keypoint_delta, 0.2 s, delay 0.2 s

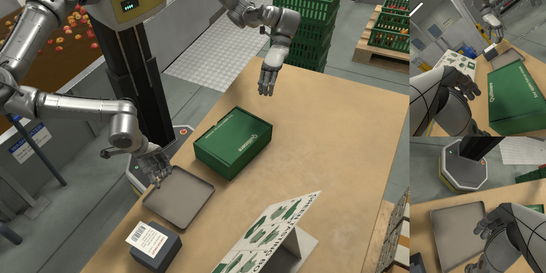R -229 844 571, 29 83 -48, 7 48 87, 56, tips 13 15 134, 25 87 136, 6 87 135, -12 87 132. L 156 777 911, -7 99 -15, 43 17 89, 69, tips 12 -8 134, 25 -93 135, 6 -94 135, -11 -94 132. Base. Camera 1812, -7 75 66, 100 10 0

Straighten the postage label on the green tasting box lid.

R409526420591447518531478470t500501500i500500500m500500500r500500500 L500500500502501504498499496t500500500i500499500m500500500r500500500 B500500500
